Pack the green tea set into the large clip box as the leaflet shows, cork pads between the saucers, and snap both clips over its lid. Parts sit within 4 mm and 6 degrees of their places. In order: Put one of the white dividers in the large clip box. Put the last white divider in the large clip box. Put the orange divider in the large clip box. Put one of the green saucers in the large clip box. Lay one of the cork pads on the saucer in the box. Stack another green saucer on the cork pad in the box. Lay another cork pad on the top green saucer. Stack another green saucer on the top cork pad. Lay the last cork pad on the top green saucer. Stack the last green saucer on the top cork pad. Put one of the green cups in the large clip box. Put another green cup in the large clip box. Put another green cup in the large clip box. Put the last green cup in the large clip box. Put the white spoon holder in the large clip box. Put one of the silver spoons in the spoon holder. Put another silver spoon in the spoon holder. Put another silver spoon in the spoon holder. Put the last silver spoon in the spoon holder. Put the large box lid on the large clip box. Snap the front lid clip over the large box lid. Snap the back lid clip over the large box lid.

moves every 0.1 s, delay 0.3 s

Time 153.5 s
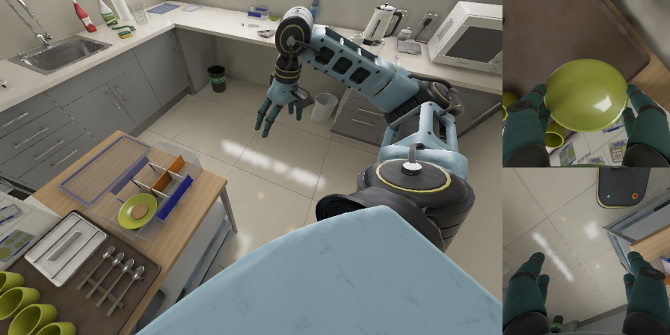C556 R520588350500600500417500444112t519434631i519566631m481566631r481434631e588558324 L328617206499600500402499479109t519562631i519438632m481438632r481563632e392549164

L557493561501513498500r500485504
L557493561501513498500
L556493561501513499500
L556492561501512499500
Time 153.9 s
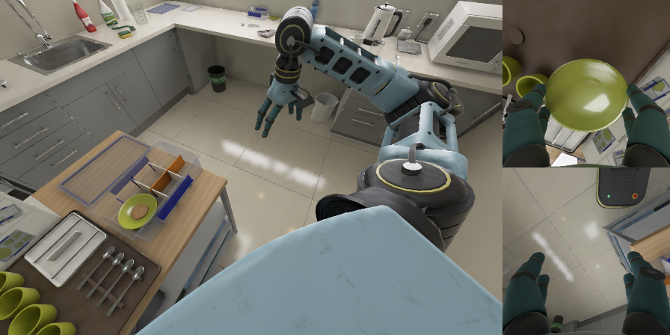C557 R520588350500600500417500444112t519434631i519566631m481566631r481434631e588558324 L347615226499600500400499493109t519562631i519438632m481438632r481563632e392549165

L556492560500512499500
L556493560500512499500e484520544
L556494560500512499500
L555495560501512500500
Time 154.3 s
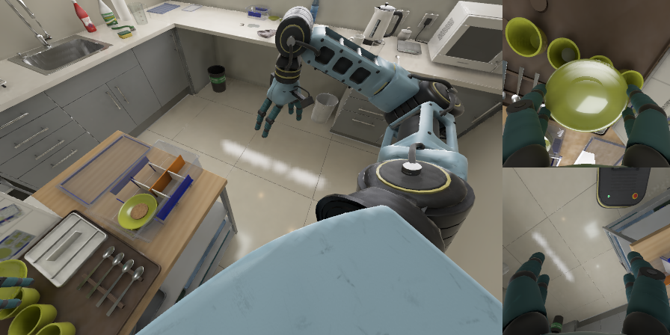C557 R520588350500600500417500444112t519434631i519566631m481566631r481434631e588558323 L365613247499600500400499508109t519563631i519438632m481438632r481563632e387555174

L555496559501513500500
L556498559501513500500r500486503
L555500559501512499500
L552501555501511499500
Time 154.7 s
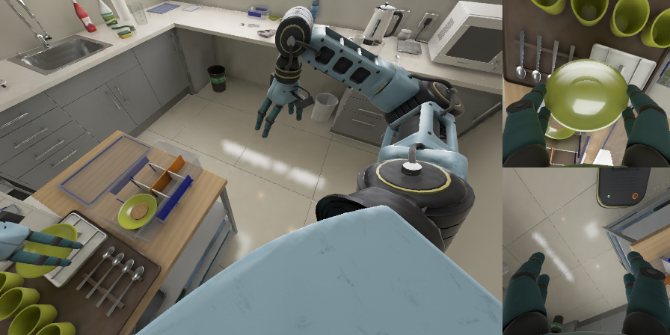C557 R520588349500600500417500444112t519434631i519566631m481566631r481434631e588557323 L383611268500600499402500522109t519563631i519438632m481438632r481563632e383562192

L547501550501510500500
L537501539501508500500
L527501528501506500500
L515500515
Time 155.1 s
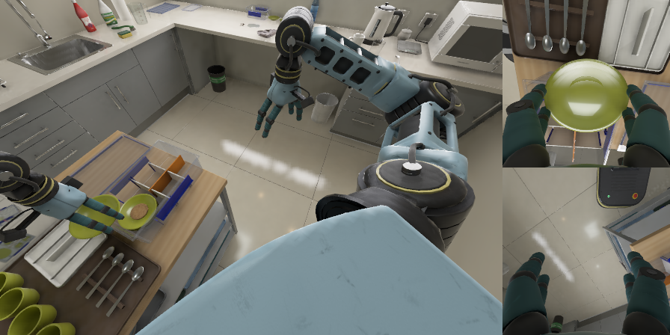C557 R521588349500600500417500444112t519434631i519566631m481566631r481434631e588557323 L400612287500600499406500535109t519563631i519438632m481438632r481563631e384567213

hold
hold
hold
hold
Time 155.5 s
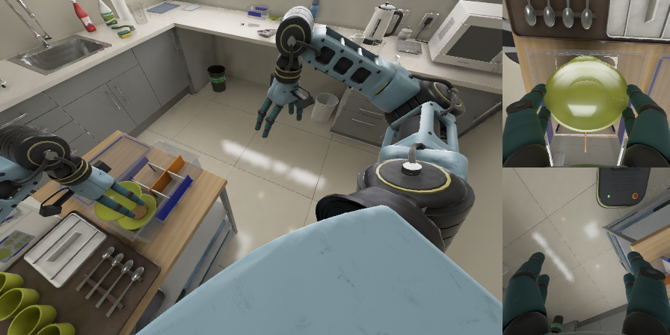C557 R521588349500600500417500444112t519434631i519566631m481566631r481434631e588557323 L407612295500600500408500540109t519563631i519438632m481438632r481563631e386568222

hold
hold
L500500498
L499500498
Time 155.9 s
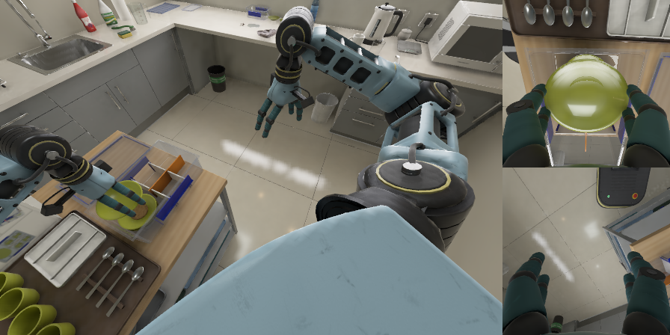C557 R521588349500600500417500444112t519434631i519566631m481566631r481434631e588557323 L407612295500600500408500540109t519563631i519438632m481438632r481563631e386568222

hold
hold
L500499498
hold
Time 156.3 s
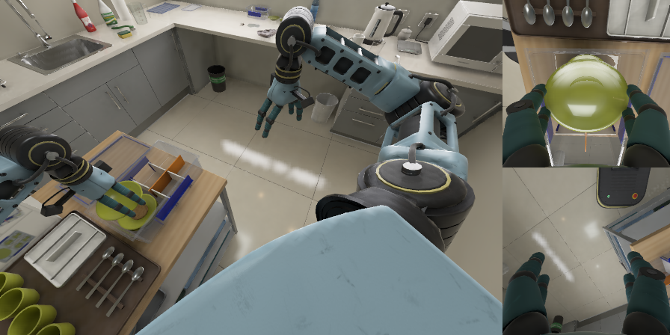C557 R521588349500600500417500444112t519434631i519566631m481566631r481434631e588557323 L407612295500600500408500540109t519563631i519438632m481438632r481563631e386568222

hold
L500506499t499488503i501517503r501487503
L500515499
L500525499
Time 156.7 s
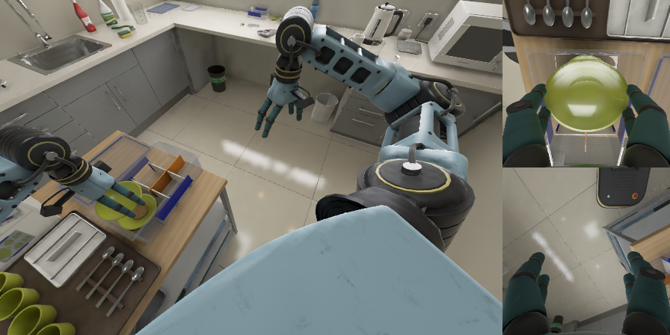C557 R521588349500600500417500444112t519434631i519566631m481566631r481434631e588557323 L407612295500600500408500540109t519563631i519438632m481438632r481563631e386568221

L500532498
L500534498
L501534498
L501528498
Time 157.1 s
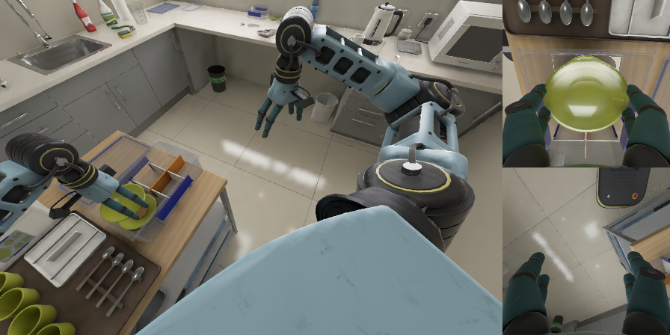C557 R521588349500600500417500444112t519434631i519566631m481566631r481434631e588557323 L407619295500600500408500540109t519563631i519438631m481438632r481563631e387571221

L500520499
L500514499
L500511499
hold
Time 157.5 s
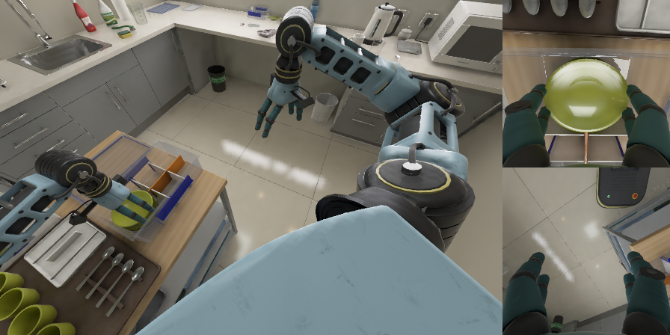C557 R521588349500600500417500444112t519434631i519566631m481566631r481434631e588557323 L407630295500600500408500540109t519563631i519438631m481438632r481563631e388575220

hold
hold
hold
L500500498t500494502i500509503m500509503r500494502
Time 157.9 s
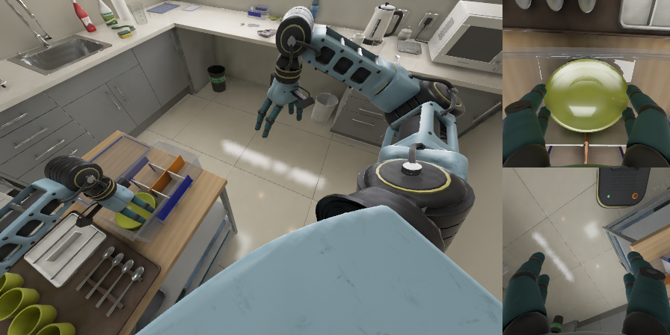C557 R521588349500600500417500444112t519434631i519566631m481566631r481434631e588557323 L407633295500600500408500540109t519563631i519438631m481438632r481563631e388576220

Lt500499500i500499500m500499500r500499500
Lt500502500i500498500m500498500r500502500
Lt500504499i500497499m500497499r500504499
Lt500506498i500495498m500495498r500506498
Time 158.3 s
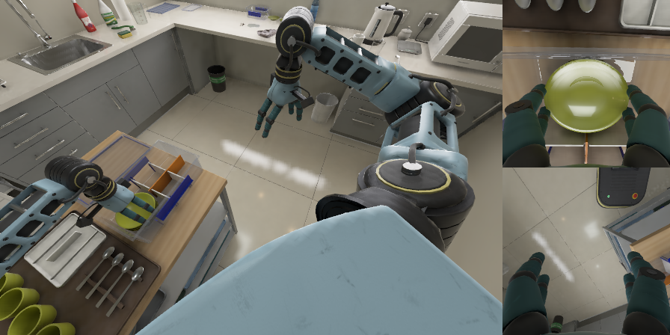C557 R521588349500600500417500444112t519434631i519566631m481566631r481434631e588557323 L407633294500600500408500540111t519563631i519437631m481437632r481564631e388576220

Lt500505498i500495498m500495498
hold
hold
L501495499
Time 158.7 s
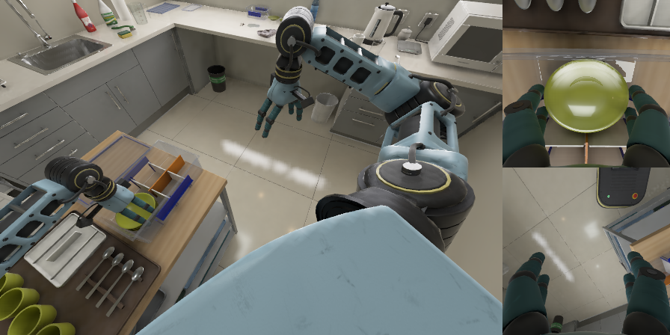C557 R520588349500600500417500444112t519434631i519566631m481566631r481434631e588557323 L407633294500600500408500540112t519569629i519432630m481432630r481569630e388576220

L501486499
L500474499
L500461499
L500457499
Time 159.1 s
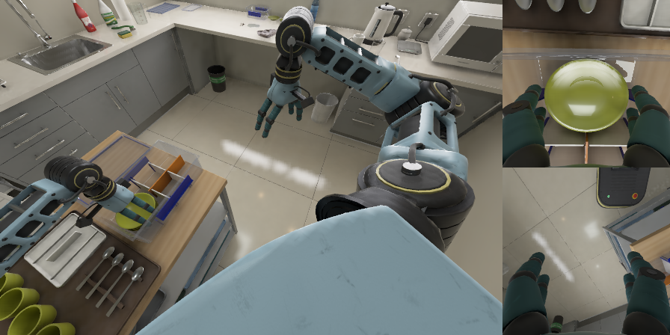C557 R520588349500600500417500444112t519434631i519566631m481566631r481434631e588557323 L407631294500600500408500540112t519570629i519430629m481430629r481570629e388575220

L500461499
L500472499
L500484499
hold
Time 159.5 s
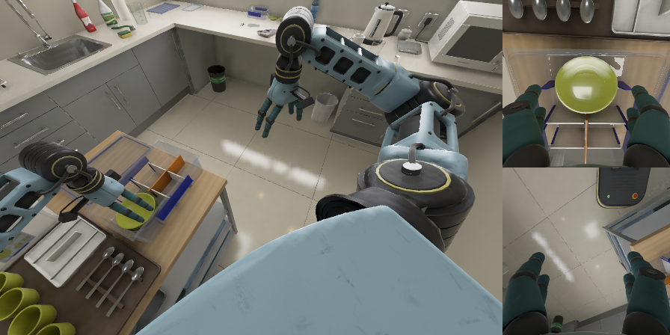C557 R520588349500600500417500444112t519434631i519566631m481566631r481434631e588557323 L407618294500600501408500540112t519570629i519430629m481430629r481570629e387571221

hold
hold
hold
Lt500494503i500503501m500503501r500497501
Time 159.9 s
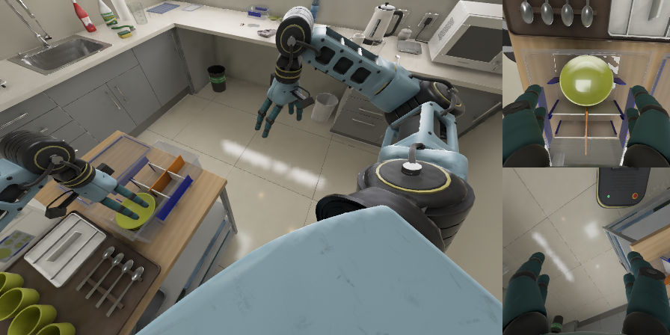C557 R520588349500600500417500444112t519434631i519566631m481566631r481434631e588557323 L407614294500600500408500540112t519570629i519430629m481430629r481570629e386569221

Lt500471510i500516507m500513506r500483507
Lt500443510i500535511m500538511r500465511
Lt500424498i500548509m500551509r500452509
Lt500424479i500543504m500545504r500460505
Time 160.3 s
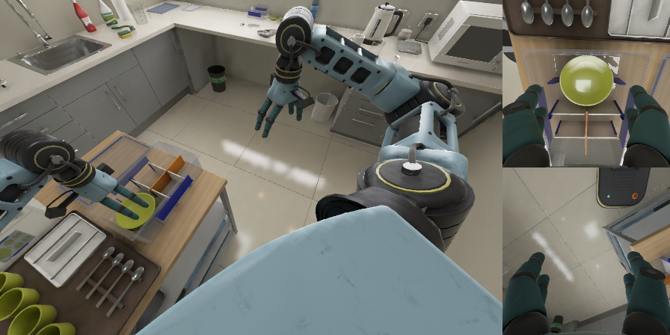C557 R520588349500600500417500444112t519434631i519566631m481566631r481434631e588557323 L407614294500600500408500540110t519561633i519434631m481434631r481566631e386569221

Lt500448477i500526501m500529500
Li500511500m500513499r500489500
Lt499488492i500508500r500496499
Lt496497497i500519495m500505495r500495495
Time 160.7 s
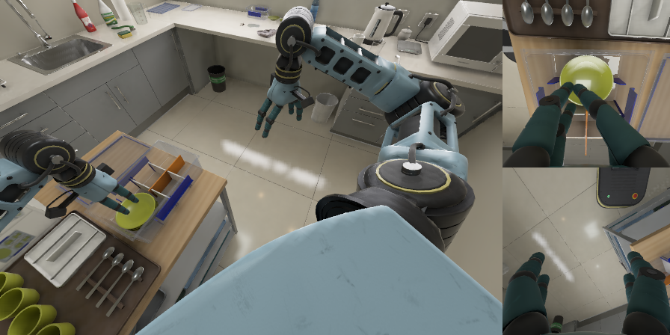C557 R521588349500600500417500444112t519434631i519566631m481566631r481434631e588557323 L407614294500600500408500540000t519481629i519471641m481484640r481520641e386569221

Lt489509501i500522484m500503484r500496484
Lt486516502i500518471m500498474r500498470
Lt489516502i500513471m500495471r500500473
Lt495510501i500505479r500502482
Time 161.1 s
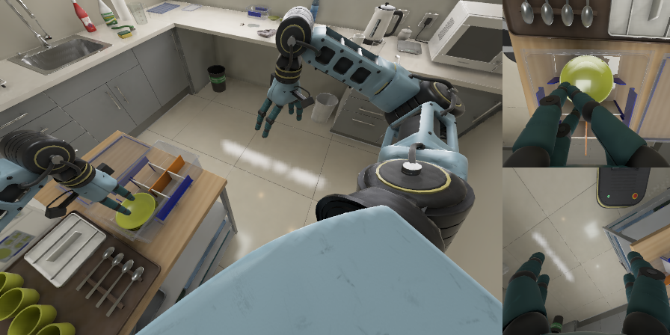C557 R521588349500600500417500444112t519434631i519566631m481566631r481434631e588557323 L407614294500600500408500540000t514482629i519473638m481492635r481512636e386569221

Lt496508501i500500490r500501492
Lt497503500i500497497m500498495r500503497
Lt498502501i500500497m500499498r500501497
Lt512511501i500505503
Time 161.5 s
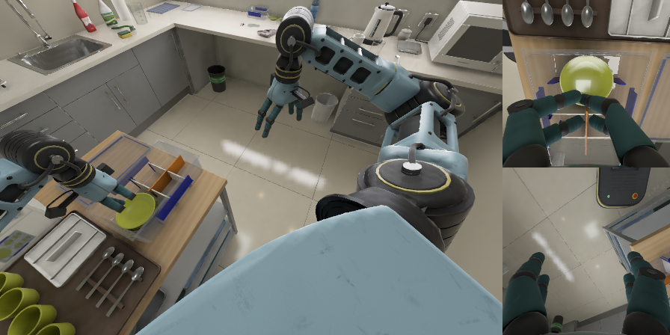C557 R520588349500600500417500444112t519434631i519566631m481566631r481434631e588557323 L407614294500600500408500540000t503498631i519486611m481488607r481512610e386569221

Lt512511502i500501504r500500498
Lt512511501i500500504
Lt508517501i500497505
Lt505518500i500497505
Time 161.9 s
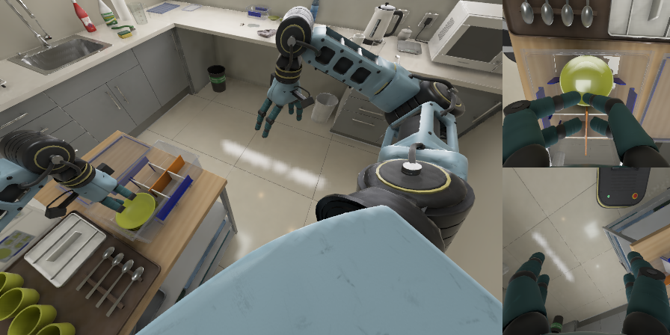C557 R520588349500600500417500444112t519434631i519566631m481566631r481434631e588557323 L407614294500600500408500540004t511507633i519487612m481487606r481513607e386569221

Lt502520500i500496505
Lt501521498i500496505
Lt500521497i500495504
Li500495504
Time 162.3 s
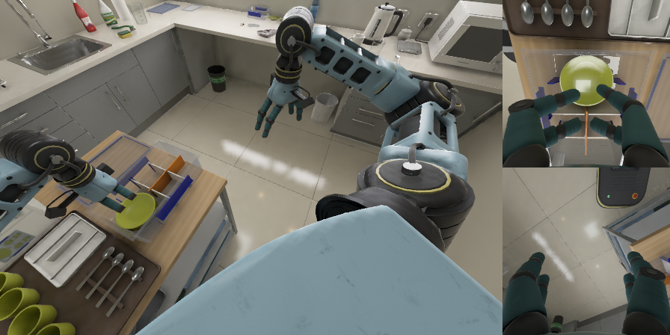C557 R520588349500600500417500444112t519434631i519566631m481566631r481434631e588557323 L407614294500600500408500540028t518528634i519484617m481487606r481513606e386569221

Li500495504
Li500495504
Li500495504
Li500495503
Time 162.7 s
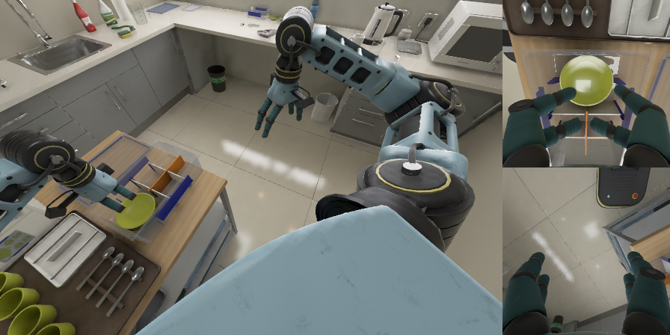C557 R520588349500600500417500444112t519434631i519566631m481566631r481434631e588557323 L407614294500600500408500540054t518548631i519478623m481487606r481513606e386569221

Li500494503
L499499498500501500500i500494503
L496499496500504500500i500494503
L492499493501508500500i500494503
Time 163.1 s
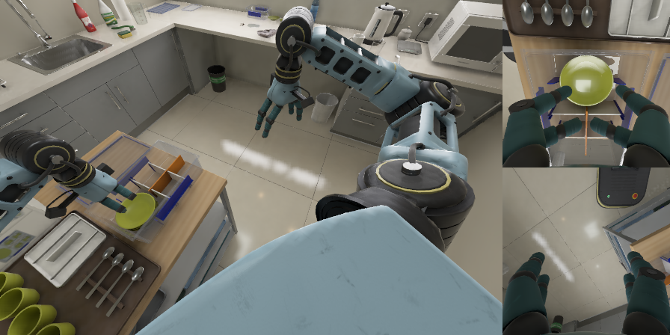C557 R520588349500600500417500444112t519434631i519566631m481566631r481434631e588557323 L407614294500600500408500540061t518549631i519472627m481487606r481513606e386569221

L485498487501514501500i500494502
L479497482502520501500
L473497477502525501500
L469497474502529502500
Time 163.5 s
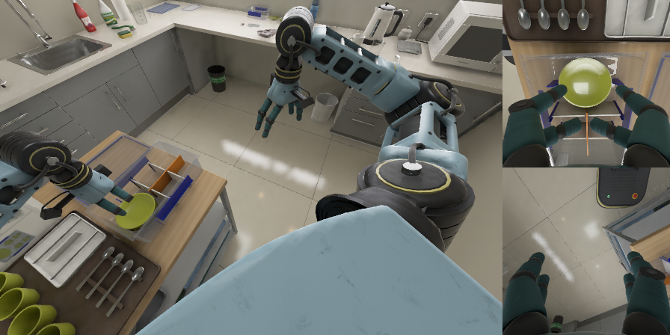C557 R520588349500600500417500444112t519434631i519566631m481566631r481434631e588557323 L404614293500600501412499547068t518549631i519464630m481487606r481513606e385569218

L467496472502531502500
L467496472502531503500
L467496472502531503500
L467497472501532503500
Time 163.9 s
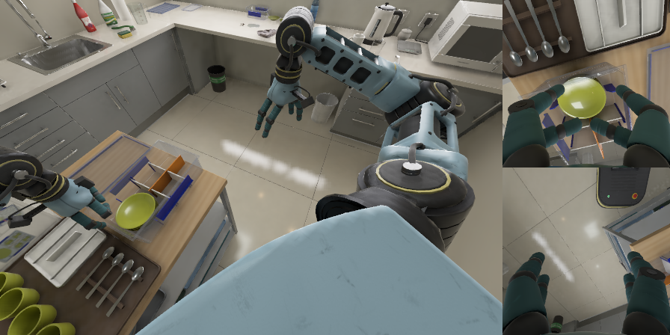C557 R521588349500600500417500444112t519434631i519566631m481566631r481434631e588557323 L395613285499600504431496572070t518549631i519462631m481487606r481513606e383566207

L466498472501532503500
L466498472501532504500
L466500472501531504500
L467501472502531504500
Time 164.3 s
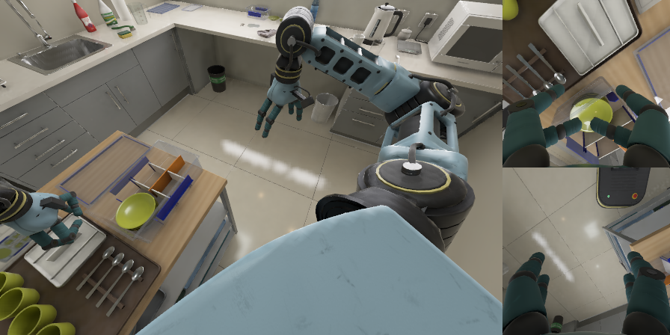C557 R520588349500600500417500444112t519434631i519566631m481566631r481434631e588557323 L383612276497600507462493592070t518549631i519462631m481487606r481513606e382563196

L467503471501531505500
L467504471501532505500
L467506472501532505500
L467507472501532505500
